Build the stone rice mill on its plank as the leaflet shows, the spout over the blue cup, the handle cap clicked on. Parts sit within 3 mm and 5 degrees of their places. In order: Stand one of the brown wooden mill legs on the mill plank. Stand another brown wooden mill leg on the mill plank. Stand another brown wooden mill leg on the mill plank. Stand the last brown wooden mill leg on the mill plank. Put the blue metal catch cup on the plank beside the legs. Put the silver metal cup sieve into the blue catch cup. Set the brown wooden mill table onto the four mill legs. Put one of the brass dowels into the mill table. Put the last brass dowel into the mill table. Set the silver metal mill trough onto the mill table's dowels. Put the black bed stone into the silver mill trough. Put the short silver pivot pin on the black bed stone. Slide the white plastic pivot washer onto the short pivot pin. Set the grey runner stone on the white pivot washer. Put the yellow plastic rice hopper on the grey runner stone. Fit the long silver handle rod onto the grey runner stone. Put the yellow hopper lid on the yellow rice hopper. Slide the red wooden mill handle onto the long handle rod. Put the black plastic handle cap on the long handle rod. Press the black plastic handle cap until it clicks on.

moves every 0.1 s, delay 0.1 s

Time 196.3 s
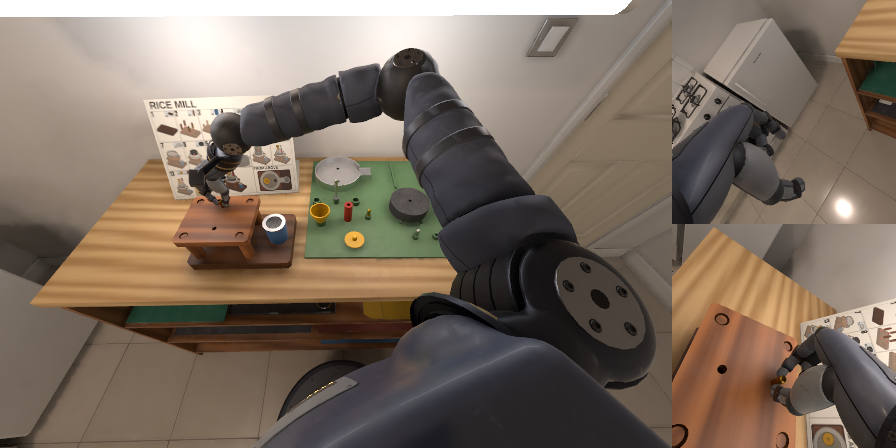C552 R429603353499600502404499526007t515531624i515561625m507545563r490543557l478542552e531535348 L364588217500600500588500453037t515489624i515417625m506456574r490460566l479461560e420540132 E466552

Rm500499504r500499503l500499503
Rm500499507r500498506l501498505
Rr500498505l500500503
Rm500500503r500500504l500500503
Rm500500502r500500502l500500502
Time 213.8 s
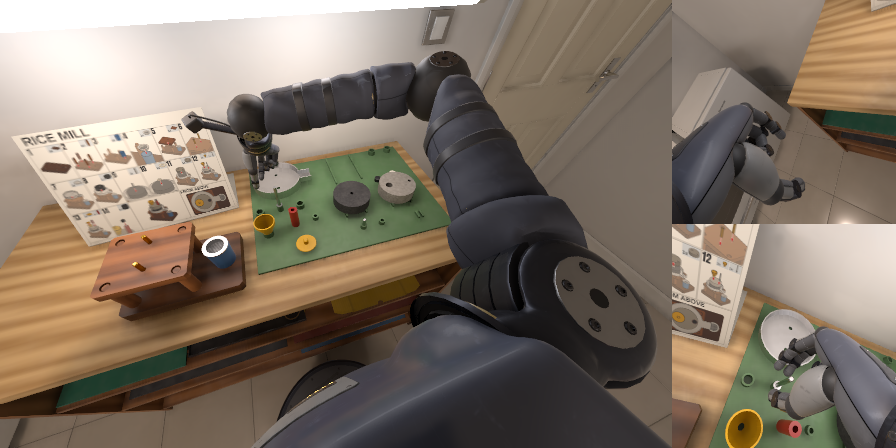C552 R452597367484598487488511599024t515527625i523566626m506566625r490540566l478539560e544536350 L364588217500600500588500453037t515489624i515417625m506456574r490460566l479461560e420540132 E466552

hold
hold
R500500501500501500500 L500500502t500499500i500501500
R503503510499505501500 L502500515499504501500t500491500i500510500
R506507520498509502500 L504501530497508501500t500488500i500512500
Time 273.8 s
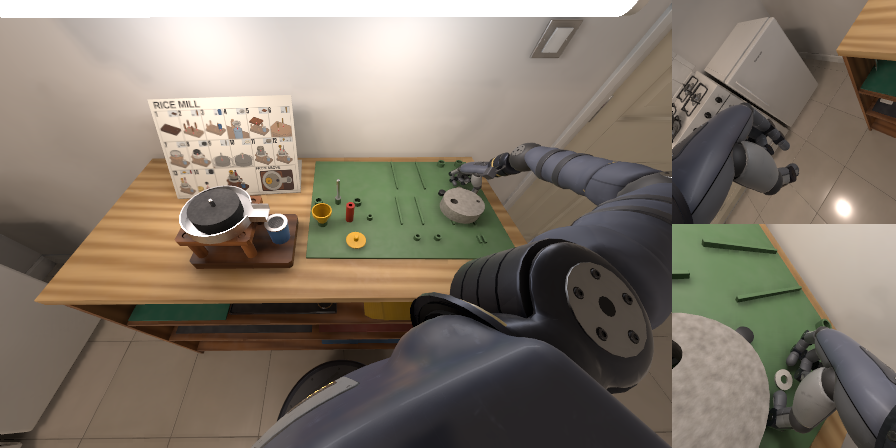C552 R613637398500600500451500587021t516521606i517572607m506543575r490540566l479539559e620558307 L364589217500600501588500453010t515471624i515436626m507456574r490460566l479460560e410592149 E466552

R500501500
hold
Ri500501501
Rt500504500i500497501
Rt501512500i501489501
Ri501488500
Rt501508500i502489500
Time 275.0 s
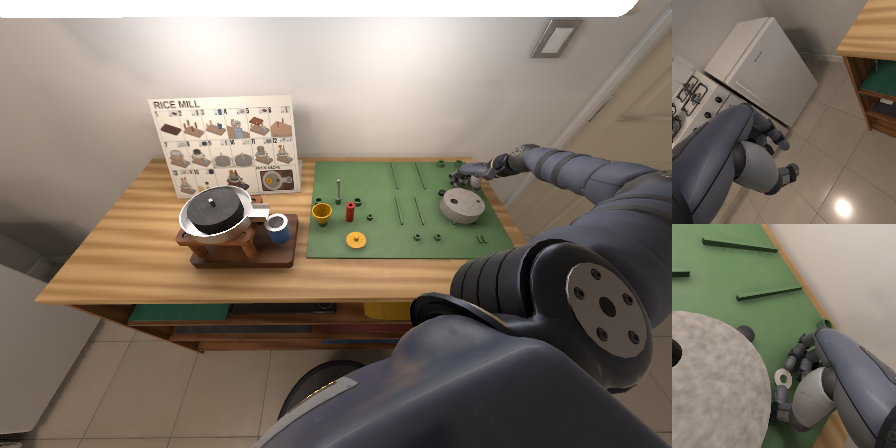C552 R613637398500600500451500587011t517527606i518563607m506543572r490540564l479539557e620558307 L364589217500600501588500453010t515471624i515436626m507456574r490460566l479460560e410592149 E466552

Rm500500497r500500497
Rt500502499m500500497r500500497l500500498
Rm500500497r500500497l500501498
R500498500m500500497
R500493500
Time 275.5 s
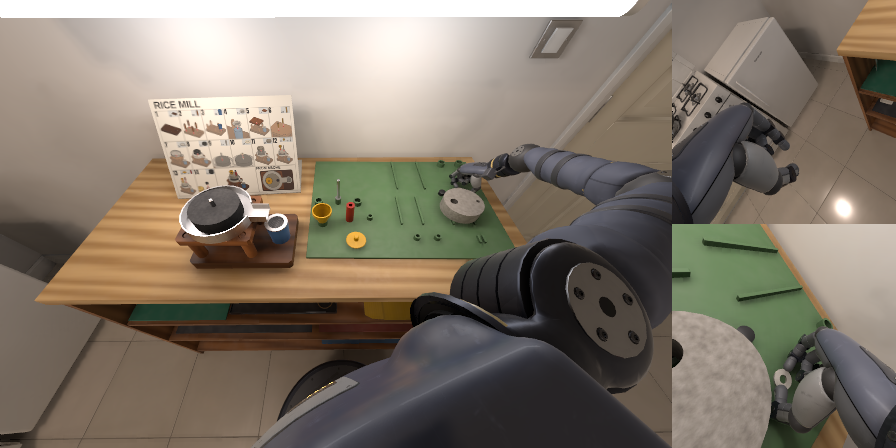C552 R613637398500600500451500587010t518528607i518563608m506543568r490540560l479540554e620558307 L364589217500600501588500453010t515471624i515436626m507456574r490460566l479460560e410592149 E466552

R499486500t500502498m500501498r500501499l500501499
R498480499
R491471498
R483464495500499500500i501495498m500500499r500501499
R471462492500498500500
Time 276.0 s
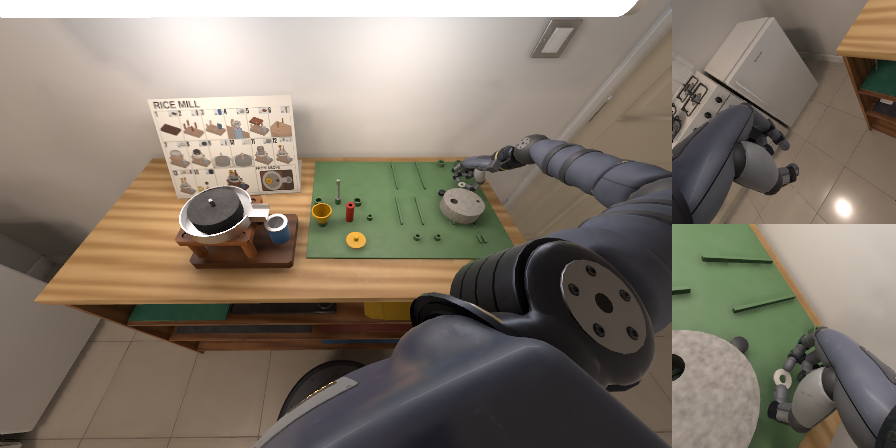C552 R609624397500600500451500587010t518528606i518563609m506544565r490541558l478541553e623557301 L364588217500600501588500453010t515471624i515436626m507456574r490460566l479460560e410592149 E466552

R462465489500498500500
R456471487500498500500
R452477486499498500500
R450483485499498500500
R449486485500498500500
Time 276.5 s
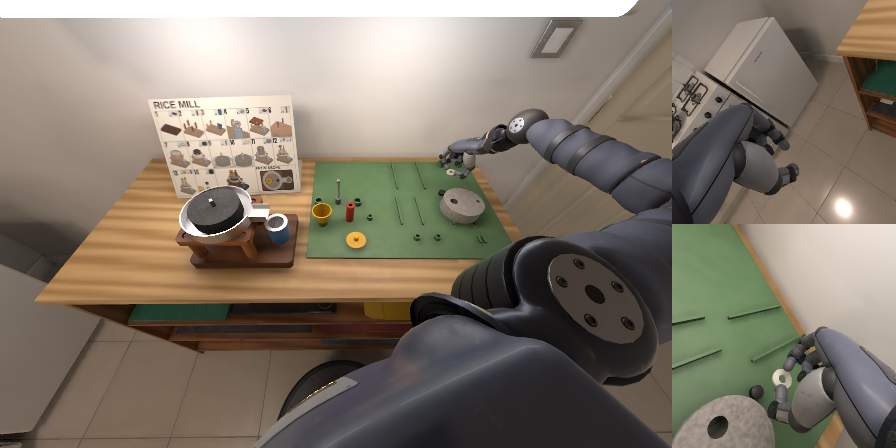C552 R588611391501600500448500585010t518528606i518563609m506544564r490542558l478541553e625555296 L364589217500600501588500453010t515471624i515436626m507456574r490460566l479460560e410592149 E466552

R449489485500498501500
R448491485499497501500e496500510
R448492485e495501513
R447493485500498500500
R447493485500498500500
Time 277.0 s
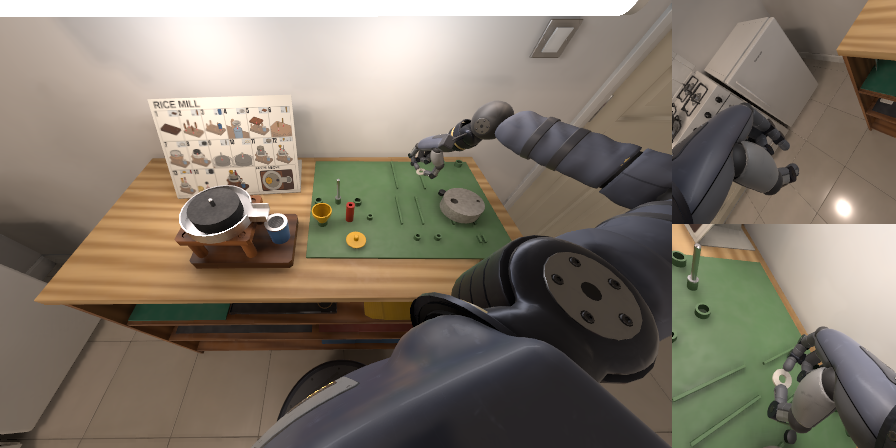C552 R561605383500600500445500583010t518528606i518563609m506544564r490542558l478541553e623553302 L364588217500600501588500453010t515471624i515436626m507456574r490460566l479460560e410592149 E466552

R447493485500497500500
R448493484t499501499i501495497r499501499
R448493484499498501500
R448493485500498501500
R448494485500498500500
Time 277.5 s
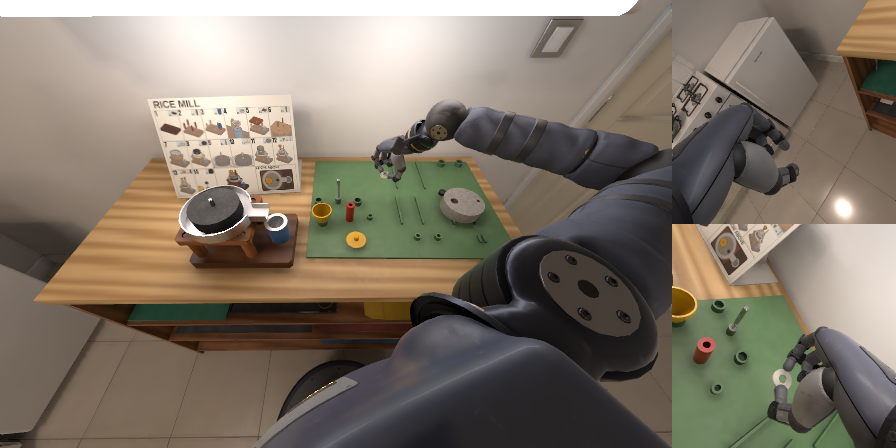C552 R532601375500600500441500581011t518528606i518563608m506544564r490542557l478541553e615551316 L364588217500600501588500453010t515471624i515436626m507456574r490460566l479460560e410592149 E466552

R447493485500498500500
R447493484500497500500e468493534
R448493484e465491533
R448493485500498500500e461491533
R448493485500498500500e458492531
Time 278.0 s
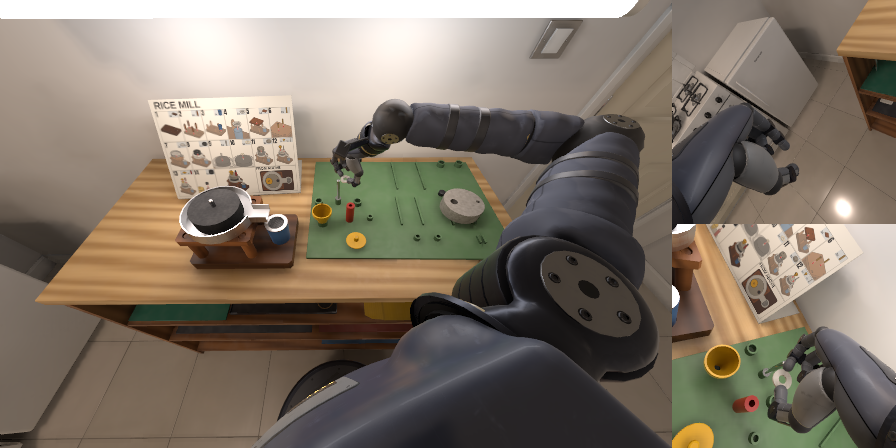C552 R504598367500600500438500579011t518528607i518563608m506544564r490542557l478541552e597548335 L364589217500600501588500453010t515471624i515436626m507456574r490460566l479460560e410592149 E466552

R448493485500498501500e453492528
R448493485500498501500
R448493484500498500500
R448493484500498500500
R448493484500497500500e446491514
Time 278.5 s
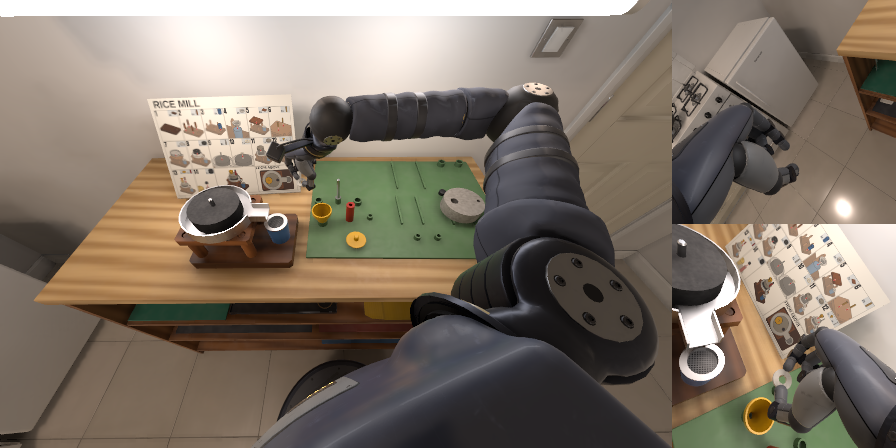C552 R476594359500600500435501576011t518528607i518563608m506544564r490542557l478541552e570544348 L364588217500600501588500453010t515471624i515436626m507456574r490460566l479460560e410592149 E466552

R448493485e446491510
R448493485500498501500e447492506
R448493484500498501500
R448493484501498500500
R450495485501498500500
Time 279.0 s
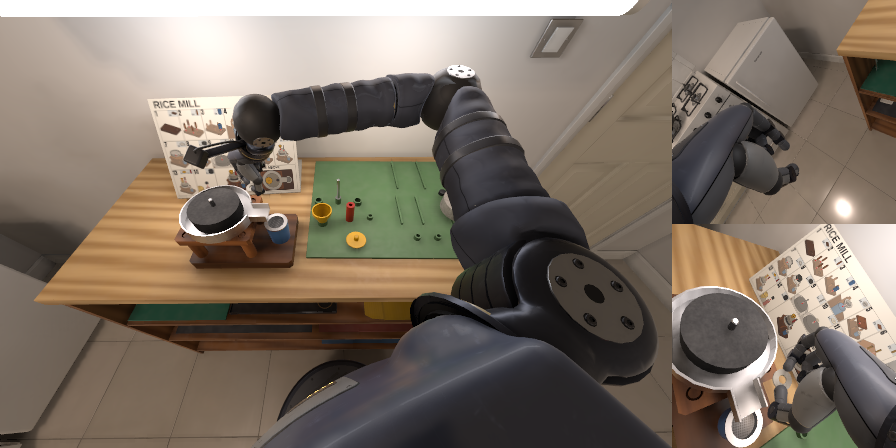C552 R448590351500600499432501574011t518528607i518563608m506544564r490542557l478541552e541540350 L364588217500600501588500453010t515471624i515436626m507456574r490460566l479460560e410592149 E466552

R454497486500498501500
R466503490500498501500e466498493
R479508494e479500495
R491506498e491503498
hold
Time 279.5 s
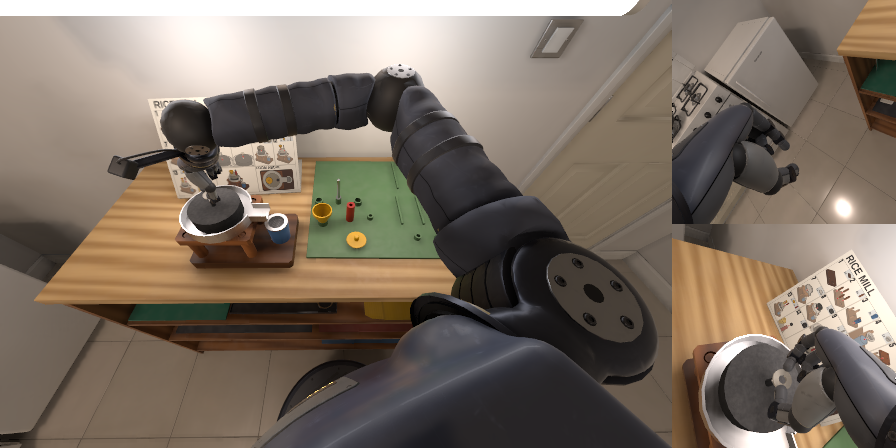C552 R430591346501600500430501572011t518528607i518563608m506544564r490542557l478541552e526541348 L364588217500600501588500453010t515471624i515436626m507456574r490460566l479460560e410592149 E466552

R501500500
hold
hold
hold
R501501499
R502503498
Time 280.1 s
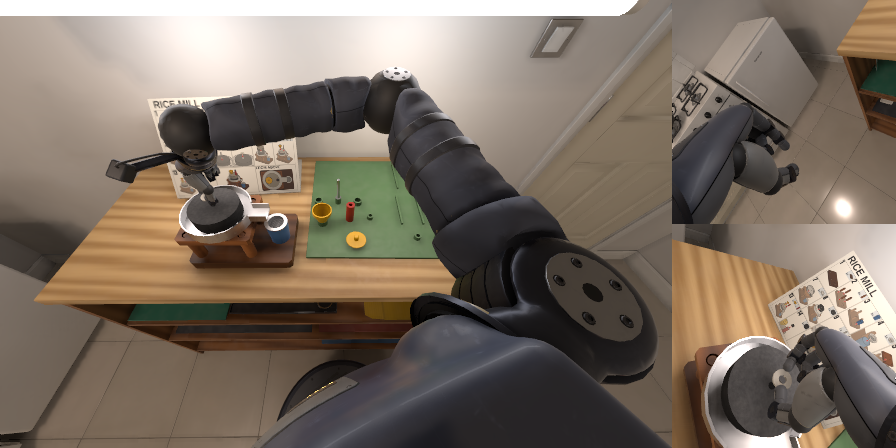C552 R429592345500600500430500572011t518528607i518563608m506544564r490542557l478541552e526541348 L364588217500600501588500453010t515471624i515436626m507456574r490460566l479460560e410592149 E466552

R502504499
R501504501
R501504503
R501505502
R500505500
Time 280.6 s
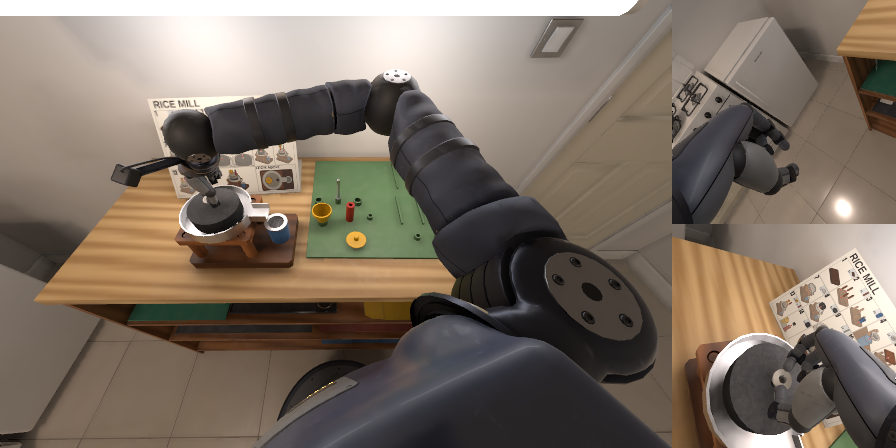C552 R430594346500600500430500572011t518528607i518563608m506544564r490542557l478541552e526542348 L364588217500600501588500453010t515471624i515436626m507456574r490460566l479460560e410592149 E466552

R500504499
R500504499
R500504500
R500504500
R501504500
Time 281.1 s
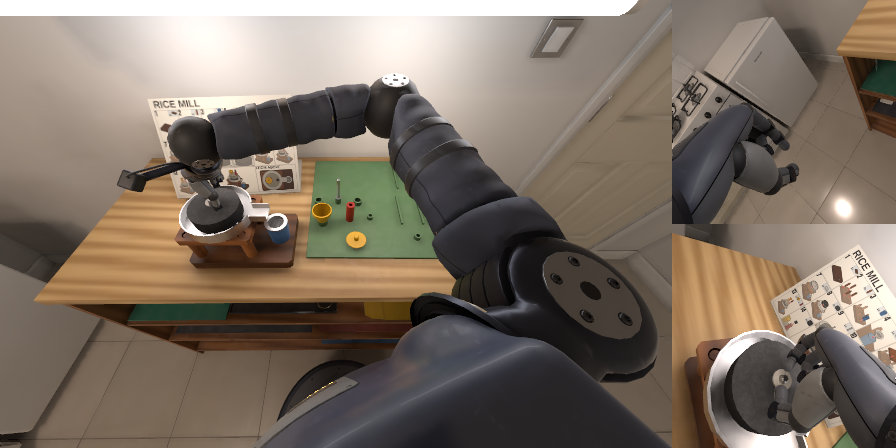C552 R430596345500600500430500572011t518528607i518563608m506544564r490542557l478541552e526543348 L364588217500600501588500453010t515471624i515436626m507456574r490460566l479460560e410592149 E466552

R501505500
R500504501
R500504500
R500503500
hold
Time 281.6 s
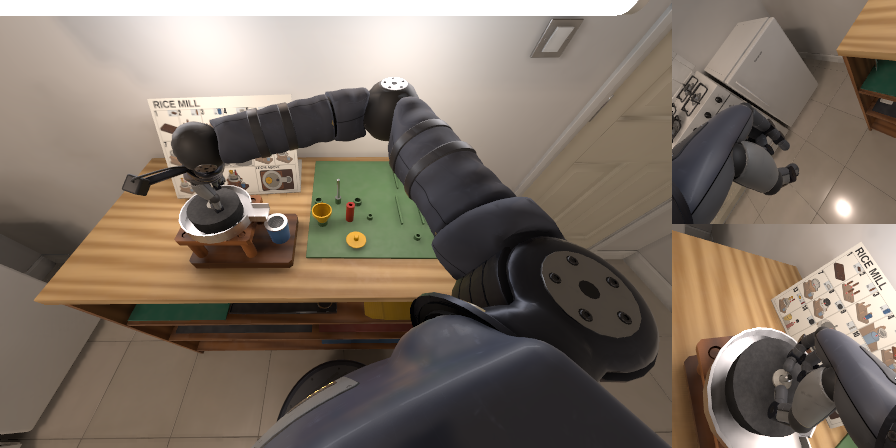C552 R430598345500600500430500572011t518528607i518563608m506544564r490542557l478541552e526545348 L364588217500600501588500453010t515471624i515436626m507456574r490460566l479460560e410592149 E466552

hold
Rt499502499
Rt499501499i500498499
Rt500499500i500501500
Rt500498500i500502500
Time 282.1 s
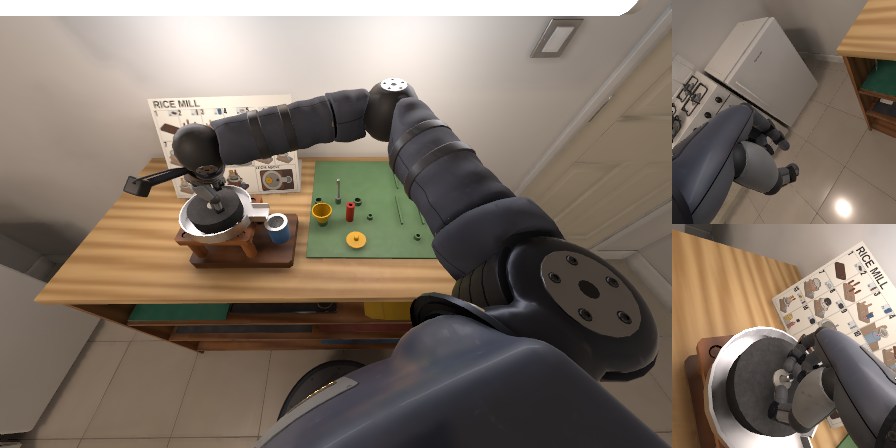C552 R430599346500600500430500572011t517528607i518563608m506544564r490542557l478541552e526545348 L364588217500600501588500453010t515471624i515436626m507456574r490460566l479460560e410592149 E466552

Rt500496501i500503500
Rt499492500i499510500m500499503r500500502l500500502
Ri498510500m500500506r500500504l500500503
Rm500499507r500500504l500499503
Rm500500506r500498505l500500503
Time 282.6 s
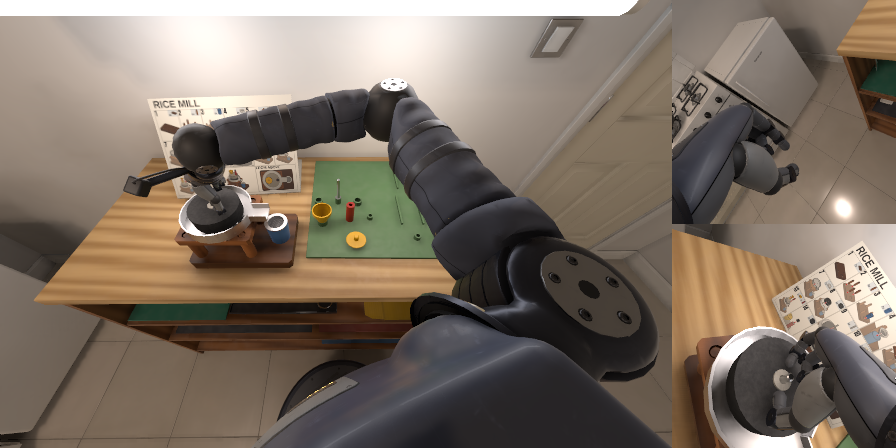C552 R430599346500600500430500572024t516519607i516574608m506544570r490542561l478541555e526545348 L364588217500600501588500453010t515471624i515436626m507456574r490460566l479460560e410592149 E466552

Rl500500502
Rm500500502r500498503
R501496500r500500502l500500501
R501490500m500500501
R500486500
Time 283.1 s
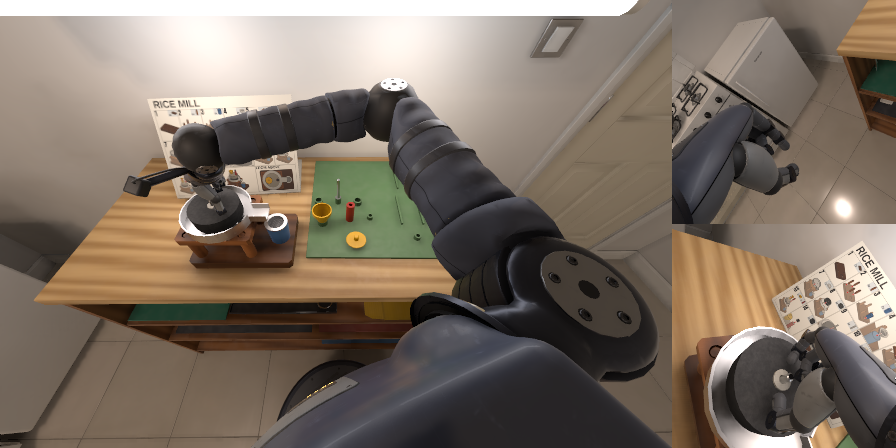C552 R430597345500600500430500572025t516519606i516574608m506543574r490540565l478541558e526544348 L364588217500600501588500453010t515471624i515436626m507456574r490460566l479460560e410592149 E466552

R500487500l501499501
R500492500
R500497500
R500499500l501499501
hold
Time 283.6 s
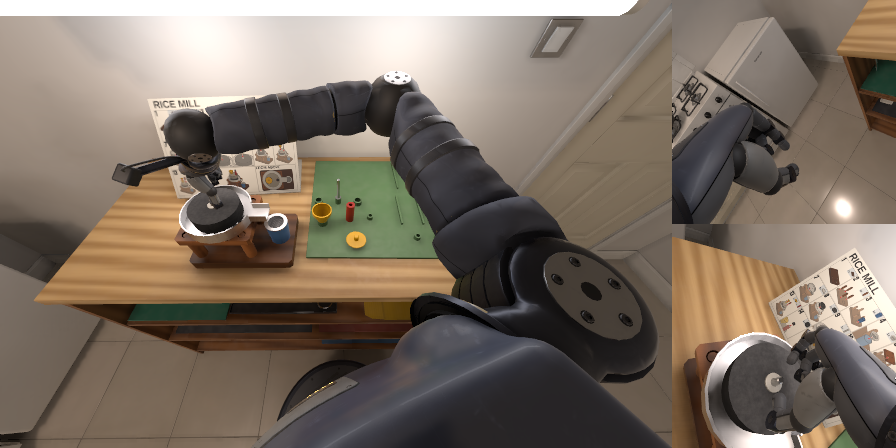C552 R430593345500600500430500572025t516519606i516574608m506543574r490540566l479539559e526542348 L364588217500600501588500453010t515471624i515436626m507456574r490460566l479460560e410592149 E466552

hold
Rt500499502i500503501m500500501
Rt501489510i500515505m499506515r500501505l500500502
Rt501473513i501537505m498531536r498511532l500501518
Rt500458505i503545499m498560537r495549548l496524542
Rt498457490i505534494m499571519r497576535l490564537
Rt496472487i504517494m500558497r499576505l488582504
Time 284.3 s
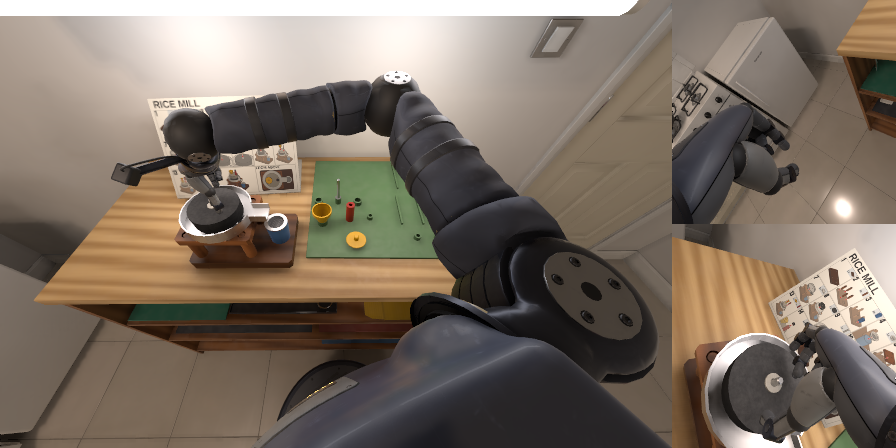C552 R430593345500600500430500572096t517484619i518617612m504587615r486568611l477549594e526542348 L364588217500600501588500453010t515471624i515436626m507456574r490460566l479460560e410592149 E466552

Rt499487491i502508497r502544490l493557485
Rr502518491l500522485
Rt501499499i500500501m500501501r501504498l503506494
R509501502
R523502504m500499501l501502497e522499505
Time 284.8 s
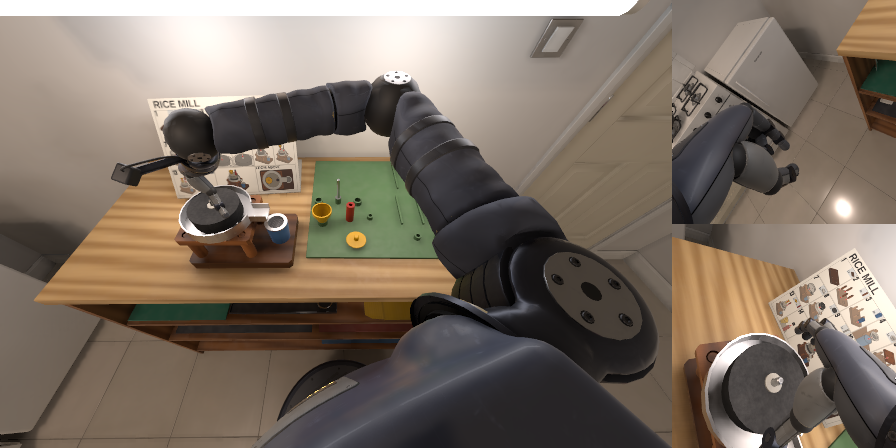C552 R430593345500600500430500572096t515465608i521629608m504629609r488629605l470622587e528542349 L364588217500600501588500453010t515471624i515436626m507456574r490460566l479460560e410592149 E466552

R537503506e536499507
R545504507e543500506
R551505508e550504504
R553505508e556504501
R555506508e558505497
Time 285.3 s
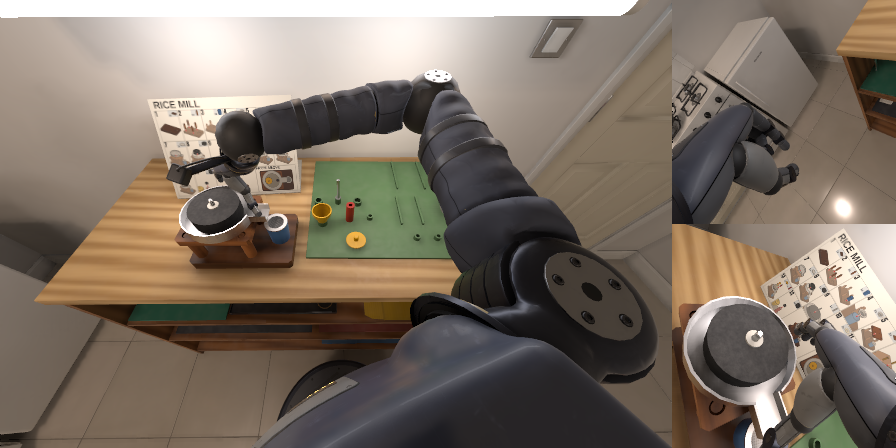C552 R455596349499600500430499572096t515465608i521628609m504629610r488629606l471621588e552543351 L364588217501600501588500453010t515471624i515436626m507456574r490460566l479460560e410592149 E466552

R555506509e557503492
R556506509
R556505508
R555505508
R555506509
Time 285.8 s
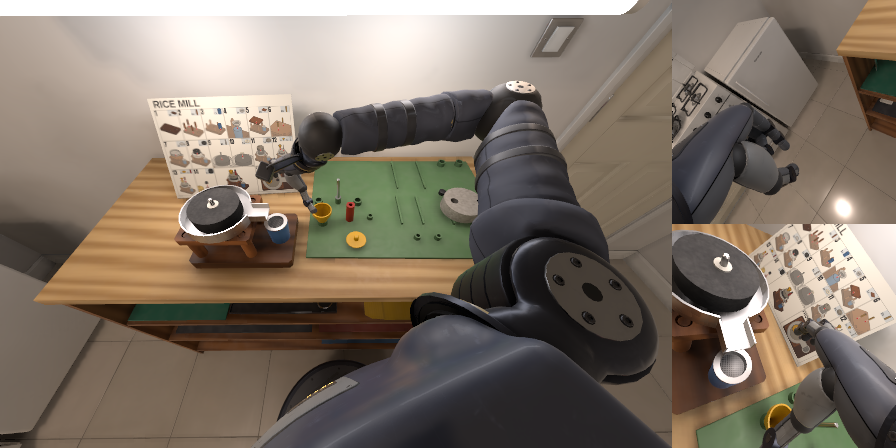C552 R482598353499600500430499572096t515465608i521628609m504629610r488629606l471621588e583547343 L364588217500600501588500453010t515471624i515436626m507456574r490460566l479460560e410592149 E466552

R555505509
R555505509
R555505508
R555505508
R555505509
